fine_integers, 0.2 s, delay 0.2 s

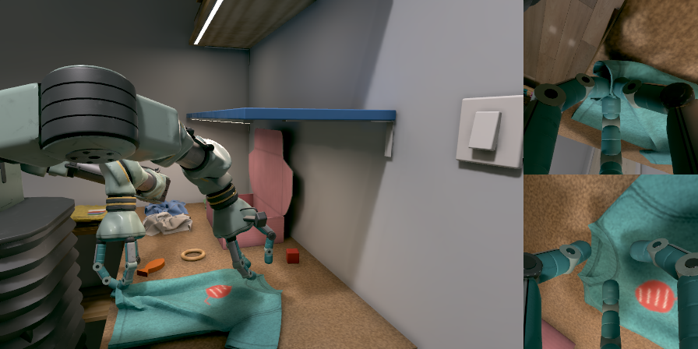R 618 -105 82, 40 1 -92, -92 0 -40, 42, tips 0 -29 147, 25 14 147, -25 15 147. L 345 -57 44, -1 -29 -96, 44 86 -27, 2, tips 0 10 143, 8 -4 143, -7 -4 143. Base. Camera 485 -735 385, 22 96 -17, 97 -23 1
61763,-10516,8161,-19918,19903,-4103,4185,0,-2883,14682,2486,1421,14682,-2540,1463,14682,34525,-5676,4397,6854,29713,-4496,168,0,961,14321,772,-391,14289,-737,-371,14300,0,0,0

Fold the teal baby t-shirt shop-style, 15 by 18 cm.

61764,-10516,8161,-19916,19903,-4101,4244,0,-2892,14681,2425,1416,14677,-2557,1479,14652,34321,-4112,2581,6837,29599,-4749,833,0,-565,13422,-1324,730,12691,1330,736,12709,11,-14,1
